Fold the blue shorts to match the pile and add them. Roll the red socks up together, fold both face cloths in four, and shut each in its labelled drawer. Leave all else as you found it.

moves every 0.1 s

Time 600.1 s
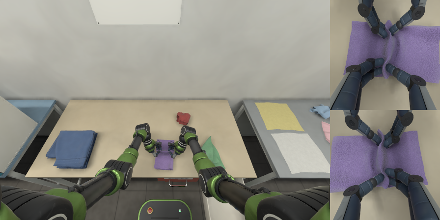C552 R514739342455589511507492599002t500490641i512508644m488510644e553650277 L492738344546589505493509401002t500509641i512490644m488489644e455647283 E500552

R500491497i500485493 L500491497
R500488497502501500500 L500488498502500499500
R501485498504501500500 L500486498504500499500
R501483498506500500500 L499484498506500499500
R501482498507500500500i500485493 L499483498507500499500
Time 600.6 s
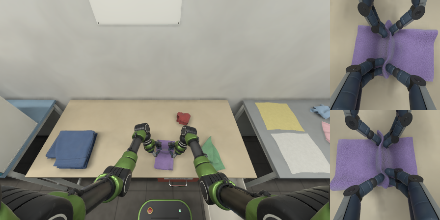C552 R514734342456588514507488599001t500490641i512508644m488510644e554652271 L492734343546588508493512401002t500509641i512490644m488490644e454650277 E500552

R500482498508500500500 L499481499508500499500
R500482498508500500500 L500481499508500500500i500516492
R500483498508500500500 L500482499508500500500
R501487499506500500500 L500487499506500500500
Rm500482492
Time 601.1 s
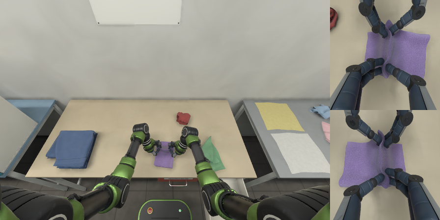C552 R514727342456586524507477597001t500491641i512508644m488510644e555655263 L492727344547587517493523403002t500509641i512490644m488489644e453653269 E500552

hold
R500499499 L499499499
R500499499
hold
R500498498 L500498499501500500500
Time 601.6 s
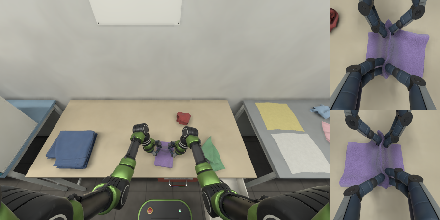C552 R514727342456586524507476597001t500491641i512508644m488510644e555655262 L492727343547587518493523403002t500509641i512490644m488489644e453653268 E500552

R500491498503500499500 L500490498504500499500
R500482498507499499500 L499482498507500499500
R501476498510499499500 L499476497509500499500
R501473498511499499500 L499474496511499499500
R501472498511499499500 L499472497511499499500
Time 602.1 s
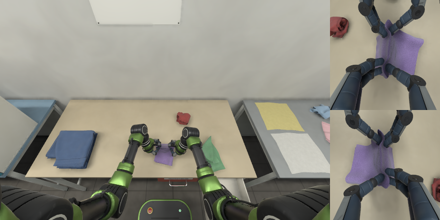C552 R514719342457584533506467594001t500491641i512508644m488510644e556656257 L492719343548584527494533406002t500508641i512490644m488489644e452655262 E500552

R500472498510499499500 L499472497511499499500
R500473498510498499500i500484492 L499473496511499500500
R500474497510497499500 L499474495510498500500
R500474496510497500500 L499475494510497500500i500517492
R500475495510497500500 L499475494510497499500
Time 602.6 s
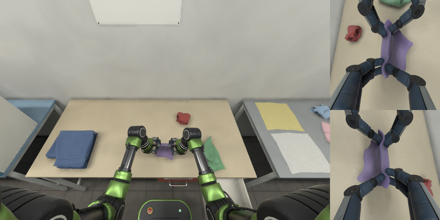C552 R514709341456579543503454589001t500491641i512509644m488510644e557657249 L492709342547579539497546411001t500508641i512490644m488489645e450657252 E500552

R500475496510497500500 L499475493510497499500
R500476496509497500500 L498476494509497499500
R500482497 L498482495507498500500
R500490498
R500496499502499500500
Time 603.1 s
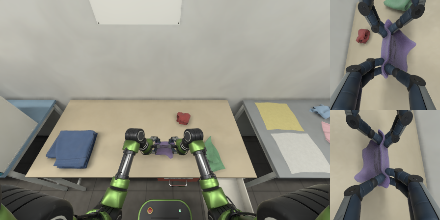C552 R514702341455575548500446584001t500492641i512509644m488510644e558657245 L491702341546575548499554416001t500508641i512490644m488489645e449657245 E500552

hold
hold
hold
hold
hold
